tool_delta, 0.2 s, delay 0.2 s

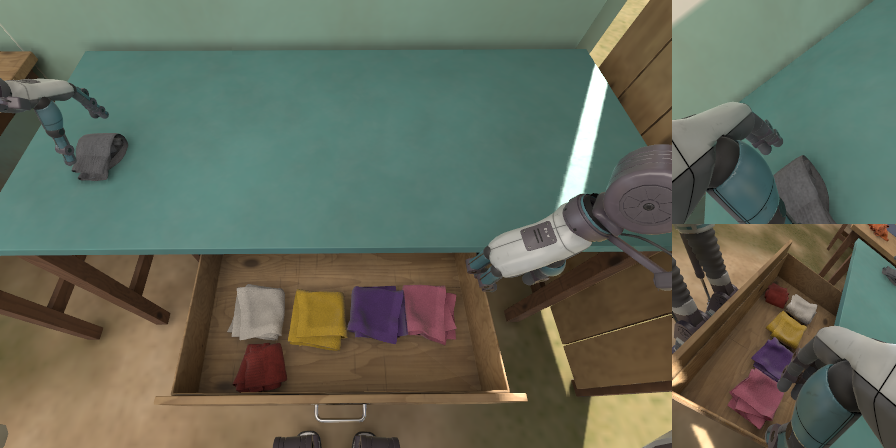R 306 553 204, 25 97 0, -97 25 1, 43, tips 21 26 153, 30 90 154, 6 90 154. L -571 548 548, 1 100 -1, -10 -1 -100, 119, tips 22 14 152, 30 -130 153, 6 -130 154. Base. Head 0 60. Camera 1439, 0 87 50, 100 0 0

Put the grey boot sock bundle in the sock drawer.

R500500500500500500499t500499500i500500500 L496497502501499499500t500500500i500501501m500500500 B500500500 E500501
